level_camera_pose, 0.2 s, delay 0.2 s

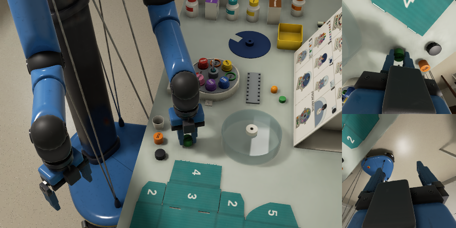R -297 969 624, 0 100 0, -66 0 -75, 94. L -8 1090 871, 0 100 0, -99 0 -15, 27. Base. Camera 1113, -4 75 66, 100 5 0
R426742406500600500434500425094 L498772468500600500401500485027 B500500500

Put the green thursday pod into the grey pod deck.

L498757468500600500401500485023
